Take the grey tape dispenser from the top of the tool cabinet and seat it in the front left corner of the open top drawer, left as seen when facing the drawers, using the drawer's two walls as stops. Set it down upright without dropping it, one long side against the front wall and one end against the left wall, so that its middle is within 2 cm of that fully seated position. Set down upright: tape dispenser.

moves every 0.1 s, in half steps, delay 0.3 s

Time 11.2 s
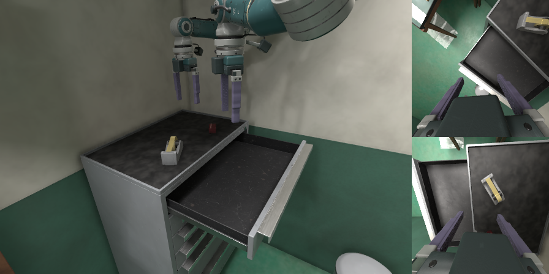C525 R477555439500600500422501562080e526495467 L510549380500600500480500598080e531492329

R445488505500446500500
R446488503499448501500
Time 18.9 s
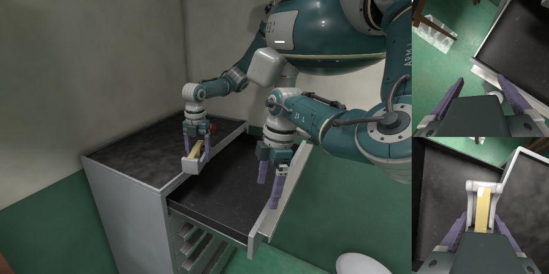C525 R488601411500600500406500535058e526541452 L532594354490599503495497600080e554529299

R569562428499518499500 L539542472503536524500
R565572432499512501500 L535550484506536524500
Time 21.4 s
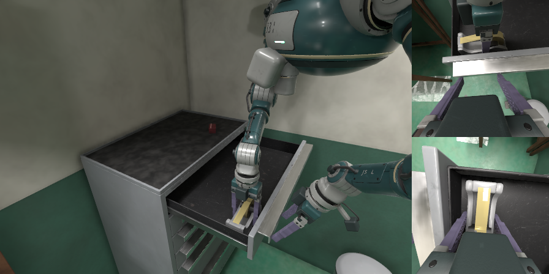C525 R522636376500600500417500555059e542546419 L543624357458587527555500583080e572535299

R497456500
R496424504
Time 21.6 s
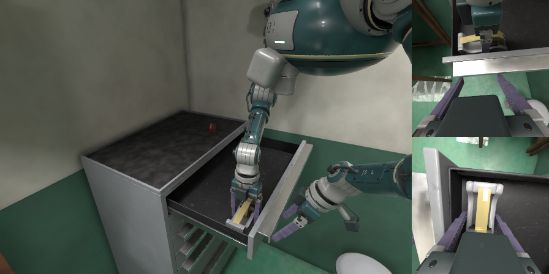C525 R522636376500600500417500555064e542546419 L543624357458587527555500583080e572535299

R488408514
R472420529
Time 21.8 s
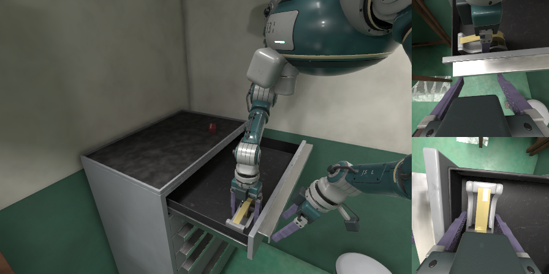C525 R522635376500600500417500555064e542546419 L543624357458587527555500583080e572535299

R447452552
R429490565
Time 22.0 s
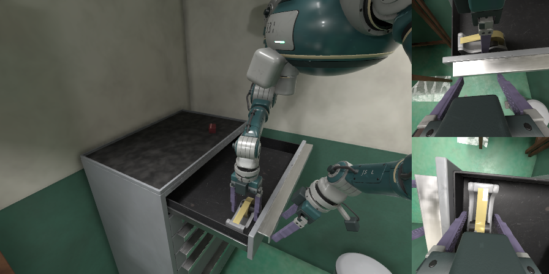C525 R522628376500600500417500555064e543548423 L543624357458587527555500583080e572535299

R434534564
R451564545
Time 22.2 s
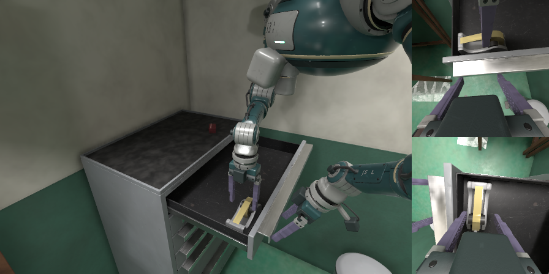C525 R520620378499600500417500555064e542548428 L543624357458587527555500583080e572535299

R474580524
R493570501
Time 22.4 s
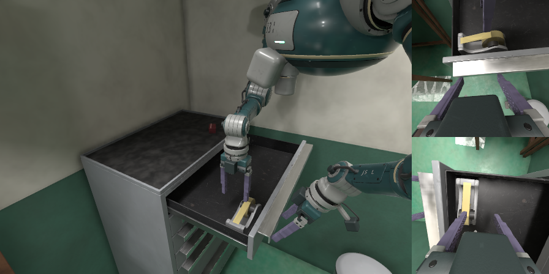C525 R513618385500600500417500555064e539548433 L543624357458587527555500583080e572535299

R509544483
R517516468
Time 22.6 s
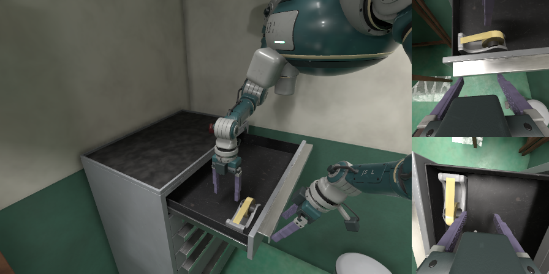C525 R508624390500600500417500555064e537548434 L543624357458587527555500583080e573535299

R517502462
R518498464
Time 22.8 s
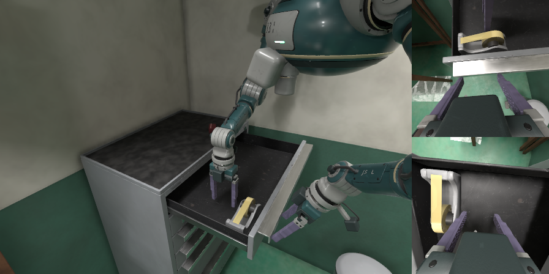C525 R507631390500600500417500555064e536547431 L543624357458587527555500583080e572535299

R516498467
R512498475
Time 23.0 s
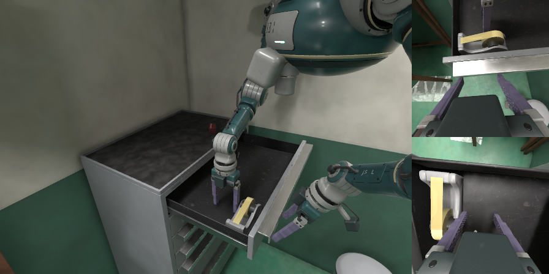C525 R508634388500600500417500555063e536547427 L543624357458587527555500583080e572535299

hold
hold
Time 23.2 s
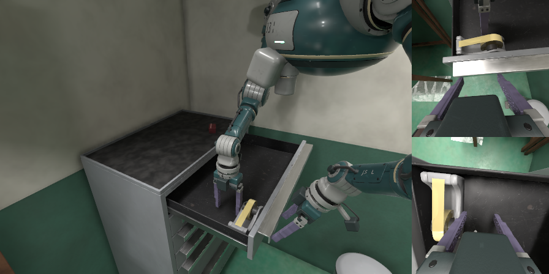C525 R509634385500600500417500555063e537546425 L543624357458587527555500583080e573535299

R490494498 L506498497
R477486508499500499517 L513498491
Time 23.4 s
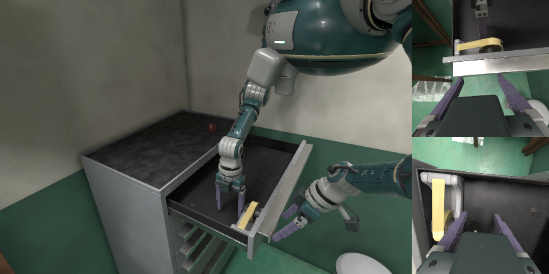C525 R511634383500600501417499555063e537546423 L543624357458587527555500583080e573535299

R468456513 L525492483
R472428517 L533486477
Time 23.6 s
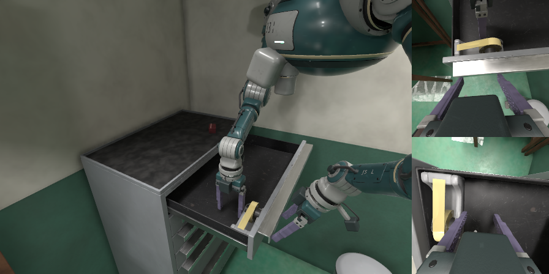C525 R511634382499600501416499555063e537546422 L543624357458587527555500583080e573534299

R482404513 L538480476
R488396511 L535478476
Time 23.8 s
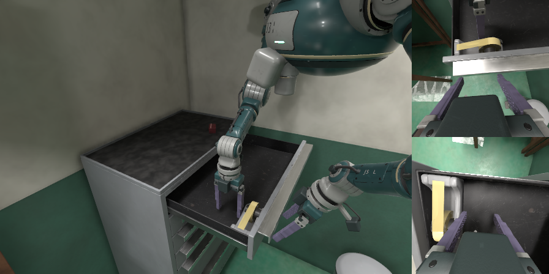C525 R509632382500600500416500555064e536546423 L544623356458587527555500583080e573534299

R493408510 L525480483
R495432507 L517486489
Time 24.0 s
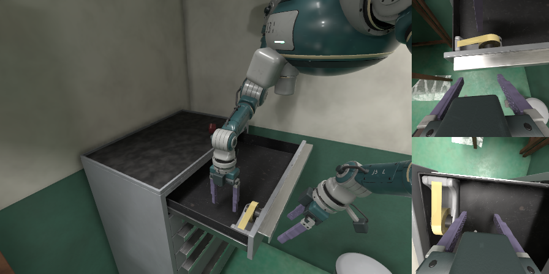C525 R506626384500600500416500555065e535546427 L547622354458587528555500583080e575532297

R498462504
hold
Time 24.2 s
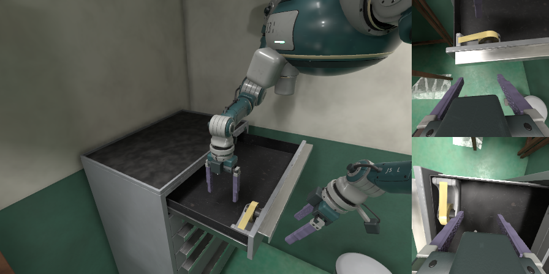C525 R505615385500600500416500555080e535547431 L550620352458587527555500583080e578530295

L500500500
hold
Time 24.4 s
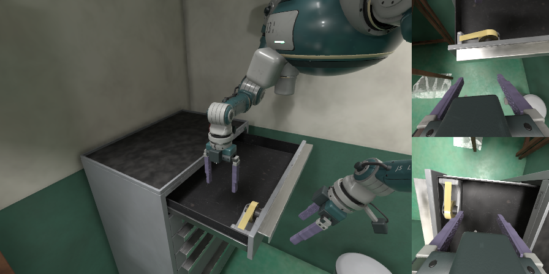C525 R505609386500600500416500555080e534547433 L552619351458587527555500583080e579528294

hold
hold
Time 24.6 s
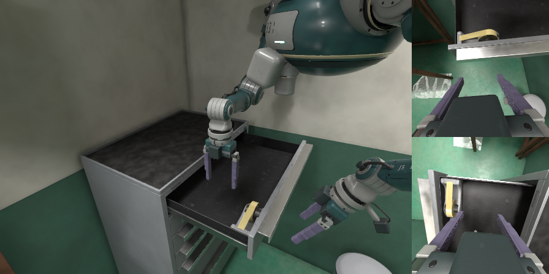C525 R504606386500600500416500555080e534546433 L552618350458587527555500583080e580528293

hold
hold
R501500499
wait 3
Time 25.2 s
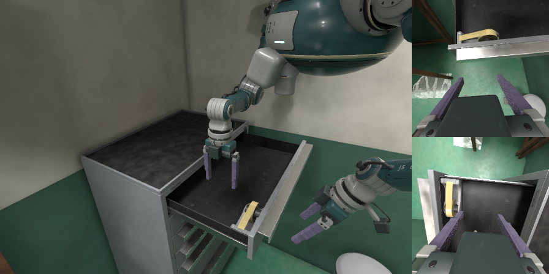C525 R504606386500600501416500555080e534546433 L552618350458587527555500583080e580528293

hold
hold
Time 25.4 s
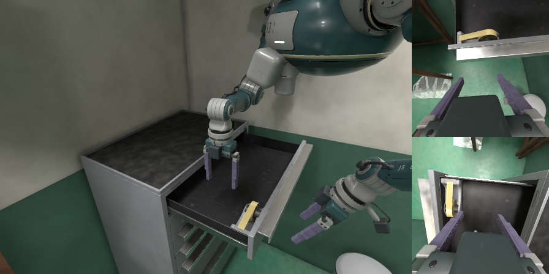C525 R505606386500600501416500555080e534546433 L552618350458587527555500583080e580528293

hold
hold
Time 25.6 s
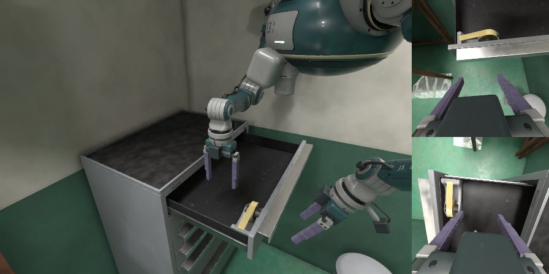C525 R505606386500600501416500555080e534546433 L552618350458587527555500583080e579528293

hold
hold
